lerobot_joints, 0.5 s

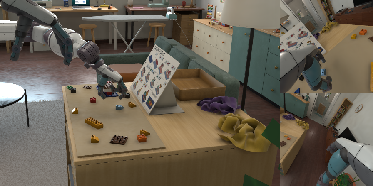R joints 108 66 -47 113 -102 101 -141, 632 -366 486, -1 -1 -100, 100 0 -1, 119, tips 21 -14 152, 30 130 154, 6 130 155. L joints 95 65 -83 105 53 -59 52, 756 364 92, -1 -1 -100, -100 -6 1, 38, tips 22 -18 143, 23 -98 144, 9 -54 93. Torso joints 491. Base. Camera 909 -1314 736, -1 94 -35, 100 2 2
{"right_j1.pos": 107.7, "right_j2.pos": 66.0, "right_j3.pos": -46.8, "right_j4.pos": 112.9, "right_j5.pos": -102.3, "right_j6.pos": 100.7, "right_j7.pos": -140.6, "right_grip.pos": 100, "right_thumb_x.pos": 21.3, "right_thumb_y.pos": -13.6, "right_thumb_z.pos": 151.9, "right_index_x.pos": 29.9, "right_index_y.pos": 129.6, "right_index_z.pos": 153.6, "right_middle_x.pos": 5.7, "right_middle_y.pos": 130.3, "right_middle_z.pos": 154.5, "left_j1.pos": 94.9, "left_j2.pos": 65.2, "left_j3.pos": -82.6, "left_j4.pos": 104.7, "left_j5.pos": 53.3, "left_j6.pos": -59.1, "left_j7.pos": 52.5, "left_grip.pos": 32, "left_thumb_x.pos": 22.3, "left_thumb_y.pos": -18.0, "left_thumb_z.pos": 142.9, "left_index_x.pos": 22.5, "left_index_y.pos": -97.9, "left_index_z.pos": 144.0, "left_middle_x.pos": 8.6, "left_middle_y.pos": -54.1, "left_middle_z.pos": 92.5, "t1.pos": 490.7, "forward.pos": 0.0, "left.pos": 0.0, "turn_left.pos": 0.0}

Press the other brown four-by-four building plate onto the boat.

{"right_j1.pos": 107.5, "right_j2.pos": 66.1, "right_j3.pos": -46.9, "right_j4.pos": 112.9, "right_j5.pos": -102.3, "right_j6.pos": 100.5, "right_j7.pos": -140.6, "right_grip.pos": 100, "right_thumb_x.pos": 21.2, "right_thumb_y.pos": -13.5, "right_thumb_z.pos": 151.9, "right_index_x.pos": 30.0, "right_index_y.pos": 129.5, "right_index_z.pos": 153.6, "right_middle_x.pos": 5.7, "right_middle_y.pos": 130.2, "right_middle_z.pos": 154.5, "left_j1.pos": 96.3, "left_j2.pos": 53.1, "left_j3.pos": -83.9, "left_j4.pos": 104.2, "left_j5.pos": 50.1, "left_j6.pos": -63.0, "left_j7.pos": 55.1, "left_grip.pos": 32, "left_thumb_x.pos": 22.2, "left_thumb_y.pos": -17.9, "left_thumb_z.pos": 142.9, "left_index_x.pos": 22.5, "left_index_y.pos": -98.1, "left_index_z.pos": 144.1, "left_middle_x.pos": 8.6, "left_middle_y.pos": -54.1, "left_middle_z.pos": 92.7, "t1.pos": 491.4, "forward.pos": -0.1, "left.pos": -0.1, "turn_left.pos": 0.0}
